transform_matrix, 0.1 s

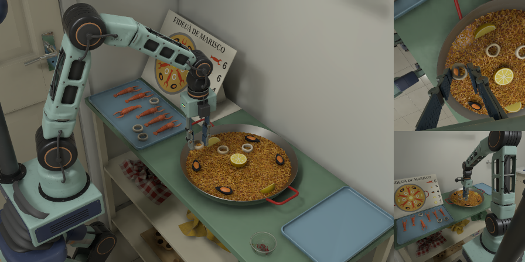R 447 -98 887, 1 1 -100, 98 -20 0, 36. Base. Camera -302 -1101 1898, 47 63 -61, 80 -59 0
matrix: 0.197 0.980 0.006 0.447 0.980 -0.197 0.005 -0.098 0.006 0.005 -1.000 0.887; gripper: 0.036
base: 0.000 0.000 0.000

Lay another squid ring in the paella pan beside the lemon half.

matrix: 0.198 0.980 0.009 0.457 0.980 -0.198 -0.001 -0.151 0.001 0.009 -1.000 0.884; gripper: 0.029
